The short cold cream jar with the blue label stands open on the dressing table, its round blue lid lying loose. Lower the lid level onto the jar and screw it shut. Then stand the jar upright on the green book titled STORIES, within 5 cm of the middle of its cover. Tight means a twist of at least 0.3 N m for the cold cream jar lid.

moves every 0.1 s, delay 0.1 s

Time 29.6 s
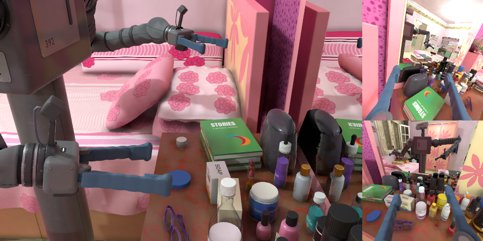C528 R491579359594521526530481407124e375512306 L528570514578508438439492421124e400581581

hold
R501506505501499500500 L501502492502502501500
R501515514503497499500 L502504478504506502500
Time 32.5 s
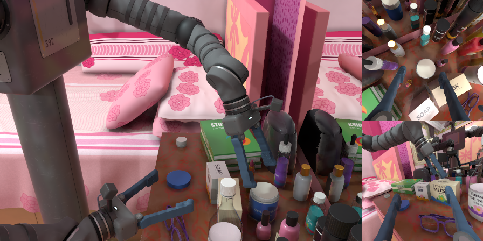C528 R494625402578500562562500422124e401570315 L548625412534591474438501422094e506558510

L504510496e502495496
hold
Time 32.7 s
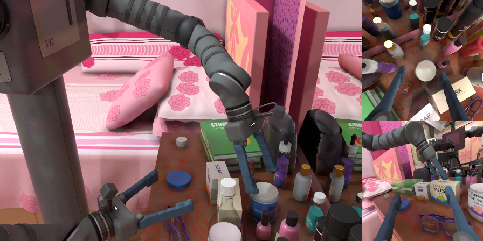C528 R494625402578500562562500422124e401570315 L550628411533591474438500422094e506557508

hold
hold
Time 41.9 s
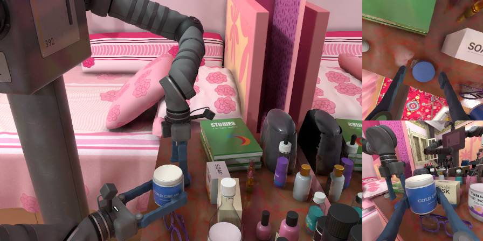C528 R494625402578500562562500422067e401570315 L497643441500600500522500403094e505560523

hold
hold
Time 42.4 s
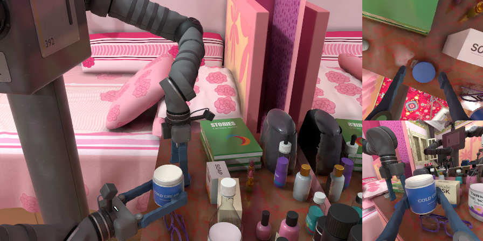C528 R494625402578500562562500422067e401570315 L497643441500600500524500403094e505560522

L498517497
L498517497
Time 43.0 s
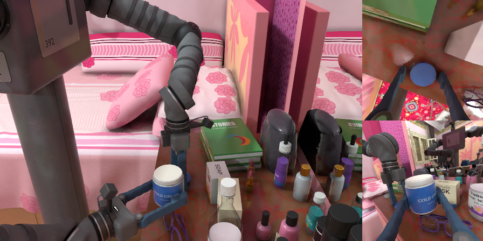C528 R494625402578500562562500422067e401570315 L496649440500600500524500403094e503564521

L500501500500500500460
L500500500500500500460
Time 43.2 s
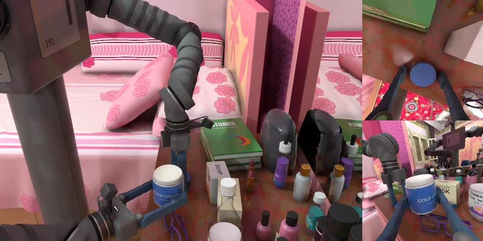C528 R494625402578500562562500422067e401570315 L496649440500600500524500403094e503564521

hold
L500500500500500500460
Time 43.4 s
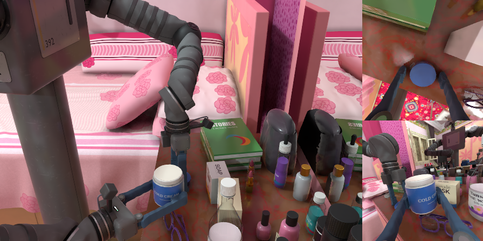C528 R494625402578500562562500422067e401570315 L496649440500600500524500403087e503564521

L500500500500500500490
L500498499500500500490
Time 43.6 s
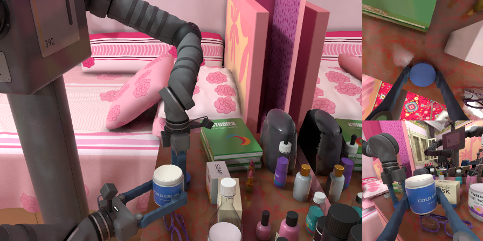C528 R494625402578500562562500422067e401570315 L496649440500600500524500403070e503564521

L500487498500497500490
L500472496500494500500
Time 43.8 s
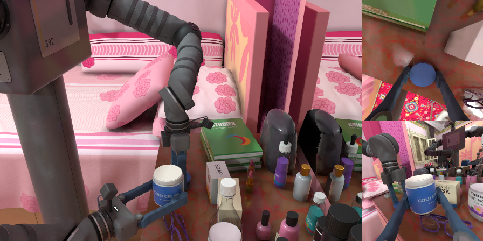C528 R494625402578500562562500422067e401570315 L496649440500600500524500403070e503564521

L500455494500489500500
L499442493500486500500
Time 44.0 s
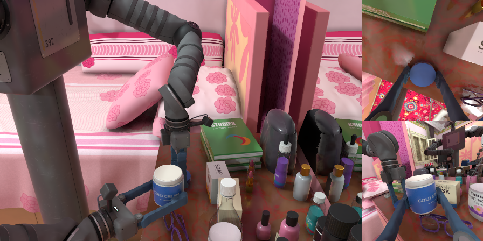C528 R494625402578500562562500422067e401570315 L496646440500600500526500403070e504563521

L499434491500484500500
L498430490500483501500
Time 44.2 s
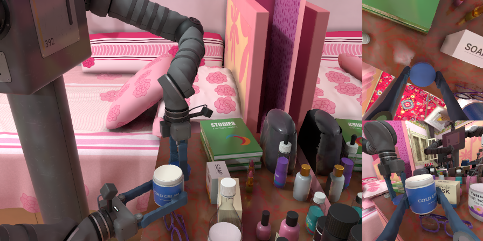C528 R494625402578500562562500422067e401570315 L496638439500600500533500405071e506559521

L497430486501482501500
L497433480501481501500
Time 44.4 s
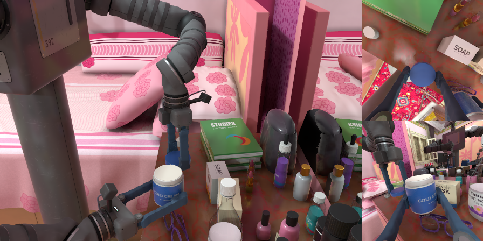C528 R494625402578500562562500422067e401570315 L496627437500600499541499409072e507554520

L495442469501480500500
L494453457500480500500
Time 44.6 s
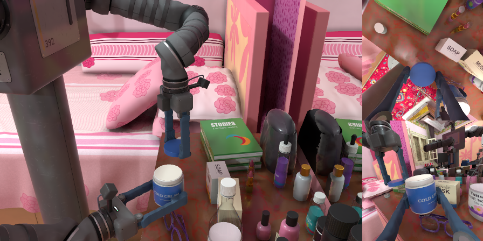C528 R494625402578500562562500422067e401570315 L496616435500600500550500413072e509549517

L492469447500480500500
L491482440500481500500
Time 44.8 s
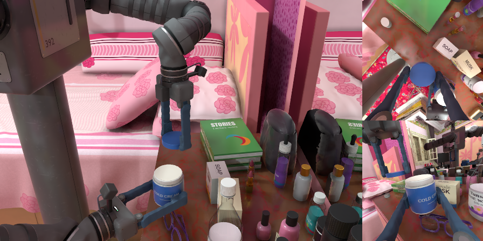C528 R494625402578500562562500422067e401570315 L495608429500600500559500419072e510545511

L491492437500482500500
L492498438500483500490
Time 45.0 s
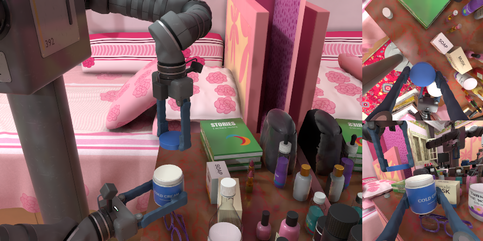C528 R494625402578500562562500422067e401570315 L494604420500600500567501426070e510544502

L493500447499486500490
L494502458499489499490
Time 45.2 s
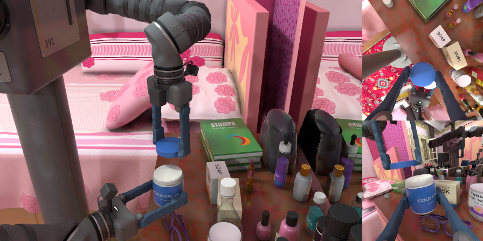C528 R494625402578500562562500422067e401570315 L492604410500600501574501433070e508544492

L496505474499493499500
L498508486
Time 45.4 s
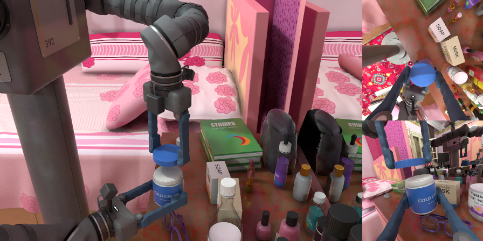C528 R494625402578500562562500422067e401570315 L492604403499600501578501438070e506544484

L499509495
L500507498
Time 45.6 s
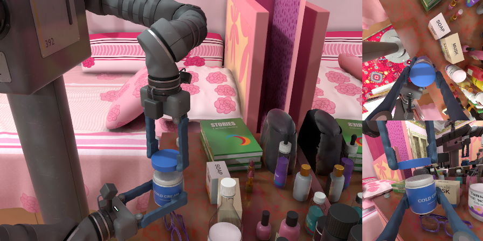C528 R494625402578500562562500422067e401570315 L491605400500600501580500440070e505545482

L500505500
hold
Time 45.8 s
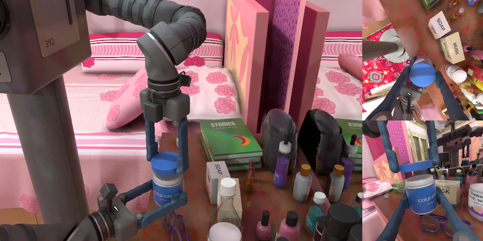C528 R494625402578500562562500422067e401570315 L491606399500600500580500441070e504546481

hold
L500500500
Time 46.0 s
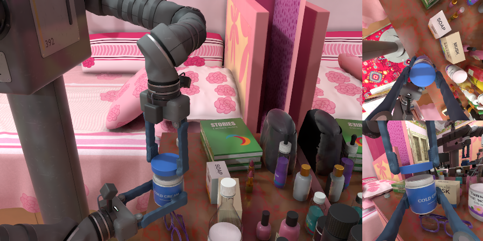C528 R494625402578500562562500422067e401570315 L491607399500600500580500441070e504546481

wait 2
L501504500
L501509500e500502501
